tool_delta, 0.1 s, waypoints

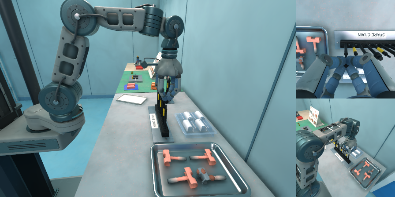R 79 228 549, -1 100 1, 65 0 76, 5, tips 0 -11 158, 12 0 157, 0 14 158, -12 0 157. Base. Camera 435, 0 40 92, 100 0 0

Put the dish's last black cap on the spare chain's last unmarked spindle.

R501500504500499500495t500513493i482500490m500480489r517500490 B500500500
